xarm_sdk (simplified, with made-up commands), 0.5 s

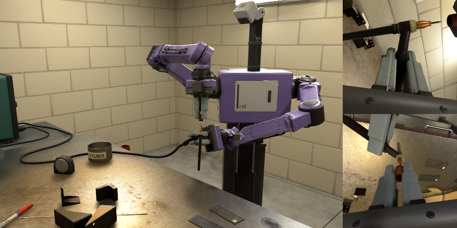R 545 -278 236, 20 0 -98, 38 92 8, 13. L 526 -303 147, 62 -77 18, -46 -17 87, 16. Camera 1591 -329 479, -97 -5 -22, -5 100 -1
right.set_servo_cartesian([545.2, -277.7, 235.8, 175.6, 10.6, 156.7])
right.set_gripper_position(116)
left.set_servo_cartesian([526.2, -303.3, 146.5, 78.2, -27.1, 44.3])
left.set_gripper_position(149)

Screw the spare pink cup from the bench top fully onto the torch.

right.set_servo_cartesian([551.5, -274.7, 217.7, 180.8, 10.1, 156.9])
right.set_gripper_position(0)
left.set_servo_cartesian([526.5, -303.4, 146.5, 78.1, -27.4, 44.7])
left.set_gripper_position(0)
